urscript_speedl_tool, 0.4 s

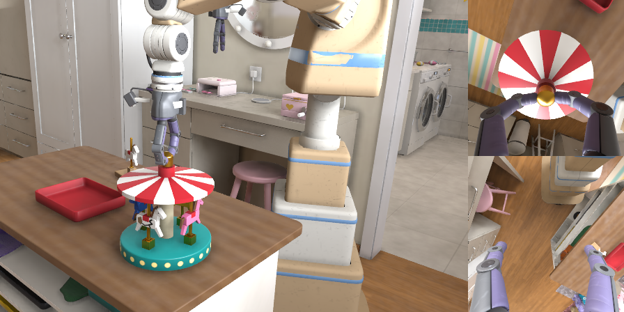R -47 84 1523, 0 100 0, -13 0 -99, 126, tips 0 -74 146, 0 74 147. L -121 275 817, 0 100 0, 16 0 99, 21, tips 0 19 129, 0 -19 129. Base. Camera 1177, 2 30 95, 100 -5 0

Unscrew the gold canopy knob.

speedl(in_tool([0.001, -0.001, 0.000, 0.00, 0.00, 0.00]), a=5) # right
rq_move(0) # right
set_thumb([0.000, 0.000, 0.000]) # right
set_index([0.000, 0.000, 0.000]) # right
speedl(in_tool([-0.001, 0.001, 0.006, -0.01, 0.00, -1.76]), a=5) # left
rq_move(245) # left
set_thumb([0.000, -0.007, -0.002]) # left
set_index([0.000, 0.008, -0.002]) # left
set_base([0.000, 0.000, 0.000])
